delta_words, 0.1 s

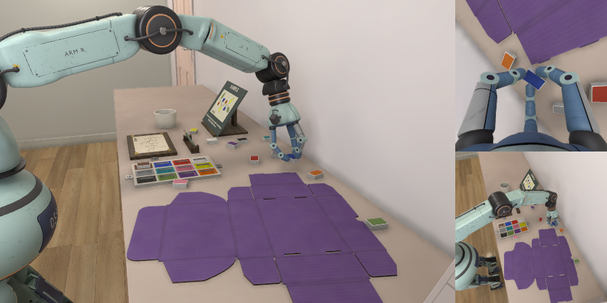R 184 366 945, 24 94 -25, -57 34 75, 24, tips 0 -18 145, 17 7 146, -21 10 146. Base. Camera 418, 0 35 94, 100 0 0

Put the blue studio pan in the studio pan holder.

R left 30 up 7 away 1 tipaway 2 cw 9 tipleft 1 close 15t500500500i493499497m507499498
